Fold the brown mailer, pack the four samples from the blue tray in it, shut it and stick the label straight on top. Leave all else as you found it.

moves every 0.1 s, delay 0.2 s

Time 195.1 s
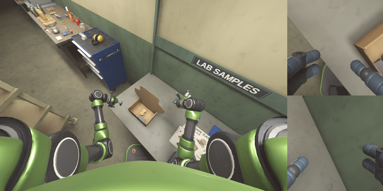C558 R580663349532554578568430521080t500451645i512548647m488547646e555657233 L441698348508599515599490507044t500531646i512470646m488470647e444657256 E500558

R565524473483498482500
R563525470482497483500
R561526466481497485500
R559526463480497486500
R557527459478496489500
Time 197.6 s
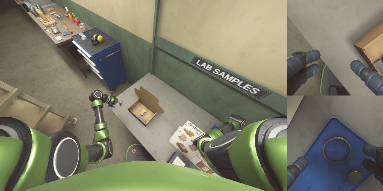C558 R663722282500600500505500600080t500451645i512548647m488547646e588651261 L441698348508599515599491507044t500531646i512470646m488470647e443657256 E500558

hold
hold
R505511500t500501500m500499500
R510522501t500504500i500498500m500496500
R513531501t500501500i500499500m500499500
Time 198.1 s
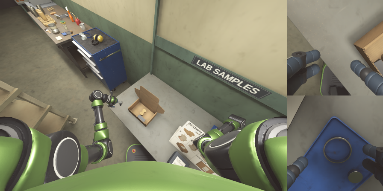C558 R663722282500600499505501600080t500451645i512548647m488547646e588651261 L441698348508599515599491507044t500531646i512470646m488470647e443657256 E500558

R511532500
R507530500
R502528499
R500522500
R499517499
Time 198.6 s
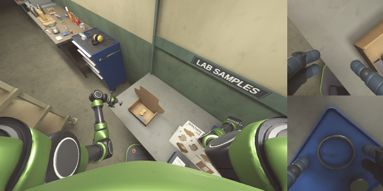C558 R667734283500600499505501600077t500453645i512547647m488546646e595647264 L441698348508599515599491507044t500531646i512470646m488470647e443657256 E500558

hold
R499504499
hold
Rt500505500i500496500m500495500
Ri500495500
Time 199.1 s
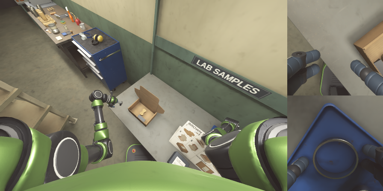C558 R667740283500600500505500600077t500452645i512547647m488546646e599645266 L441698348508599515599491507044t500531646i512470646m488470647e443657256 E500558

Rt500505500m500495500
Rt500505500i500495500m500495500
Rt500505500i500495500m500495500
Rt500505500i500495500m500495500
Rt500505500i500495500m500495500
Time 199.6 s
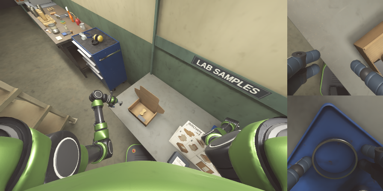C558 R667740283500600500505500600067t500459645i512545646m488541646e599645266 L441698348508599515599491507044t500531646i512470646m488470647e443657256 E500558

Rt500499500i500495500m500500501
Rt500499500i500495500
Ri500495500
Ri500495500
Ri500500501
Rt500507500i500496500m500495500
Rt500513498i500492499m500491499
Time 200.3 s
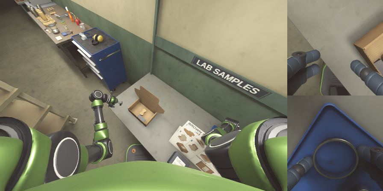C558 R667740283501600500505500600062t500460645i512538647m488540647e599645266 L441698348508599515599491507044t500531646i512470646m488470647e443657256 E500558

Rt500517497i500489498m500487498
Ri500488498
Rt500516497i500486498m500486498
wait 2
R499495499
R499489499
R499477499
R499469499
R498473499
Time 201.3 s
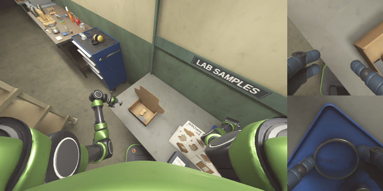C558 R667738283500600500505500600058t500463645i512537646m488539646e598645265 L441698348508599515599491507044t500531646i512470646m488470647e443657256 E500558

R499483499
hold
hold
hold
hold
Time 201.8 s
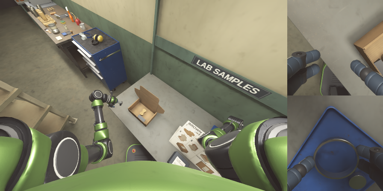C558 R667730283500600500505500600058t500463645i512537646m488539646e595648264 L441698348508599515599491507044t500531646i512470646m488470647e443657256 E500558

R498475500501495495500
R497452501502489489500
R494432502503484485500
R491427504503482483500
R489428507502482483500
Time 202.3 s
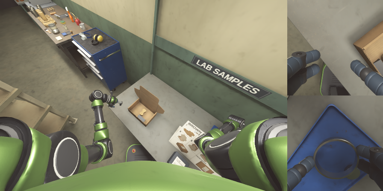C558 R667722283507600501498499600058t500463645i512537646m488538646e590650262 L441698347508599515599491507044t500531646i512470646m488470647e443657256 E500558

R488431511501481483500
R486434514501481483500
R483437518501480484500
R478440521500480484500
R472443524500479485500
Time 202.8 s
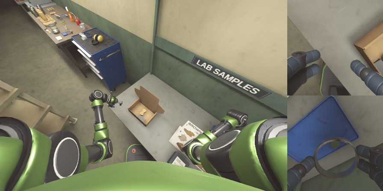C558 R664694288529595508473500596058t500463645i512537646m488538646e573656255 L441698348508599514599491507044t500531646i512470646m488470647e443657256 E500558

R465448528500479486500
R459452531500478487500
R453458533501478488500
R447463534501478490500
R442468533502479492500
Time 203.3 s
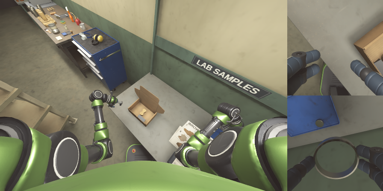C558 R652673299543588518447509584058t500463645i512537646m488538646e562657249 L441698348508599515599491507044t500531646i512470646m488470647e443657256 E500558

R439473532502479494500
R436478530502479495500
R434482528502479497500
R432485527502480499500
R432487525503480500500
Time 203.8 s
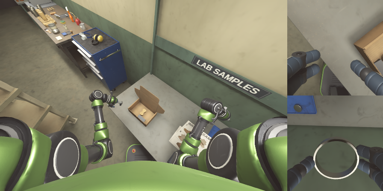C558 R628661313545583533426514566058t500463645i512537646m488538646e554657240 L441698348508599515599491507044t500531646i512470646m488470647e444657256 E500558

R431490524502480501500
R430492522502480502500
R429493520502480504500
R429493519501479504500
R428494518501479505500
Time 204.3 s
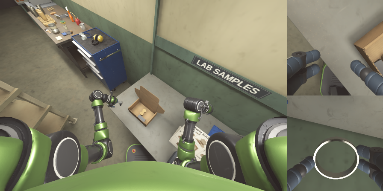C558 R600656324535582546411514543058t500463645i512537646m488538646e555657232 L441698348508599515599491507044t500531646i512470646m488470647e444657256 E500558

R428494517500479505500
R427494516500478505500
R427493515499477504500
R427493514499477503500
R427493514498476503500
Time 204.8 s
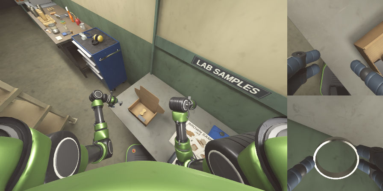C558 R571653331516583554402509516058t500463645i512537646m488538646e559657234 L441698348508599515599491507044t500531646i512470646m488470647e444657256 E500558

R427493514498476503500
R427494514498475502500
R428497514497475500500
R430500514496475499500
R433505515496475497500
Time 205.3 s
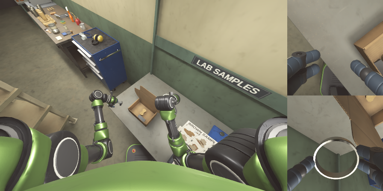C558 R541651337496584554402506483058t500463645i512537646m488538646e558657243 L441698348508599515599491507044t500531646i512470646m488470647e444657256 E500558

R436510517495475496500
R439518518494475495500
R442526520493476494500
R447535520492477492500
R451544521491478491500
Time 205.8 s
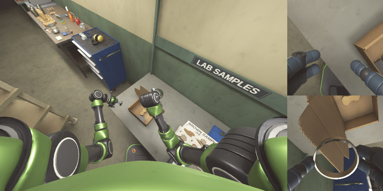C558 R515654344484588544414509451058t500463645i512537646m488538646e551657253 L441698348508599515599490507044t500531646i512470646m488470647e444657256 E500558

R457552521489480490500
R462559520488481490500
R468565517488483490500
R474569515488484490500
R481572511487486491500
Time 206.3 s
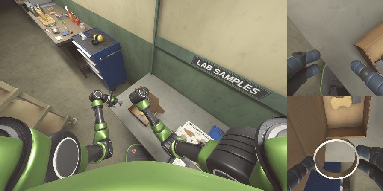C558 R496674352487596526433511427058t500463645i512537646m488538646e544655262 L441698347508599515599490507044t500531646i512470646m488470647e444657256 E500558

R487573509487487491500
R492575506487488492500
R495571504487489492500
R498552502
R501529500
